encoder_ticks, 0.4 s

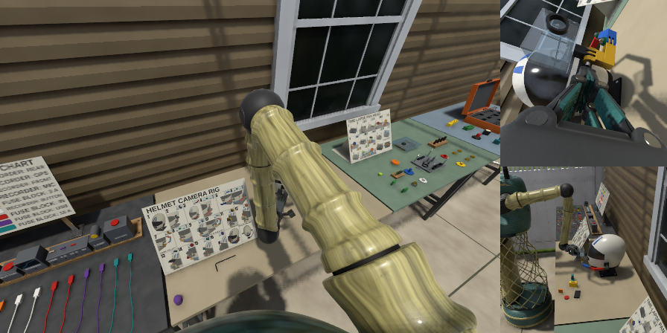R joints 104 -6 -1 116 42 94 -83, 709 -336 979, 80 -60 -4, -6 -1 -100, 0. Torso joints 826. Base. Head -15 40. Camera 133 -23 1684, 74 -19 -64, -26 -97 0
3237,1983,2034,3366,2522,3122,1102,0,826,0,0,2048,1880,2504

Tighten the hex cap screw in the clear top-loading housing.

3279,1950,2016,3393,2533,2988,1003,14,825,0,0,2047,1880,2504
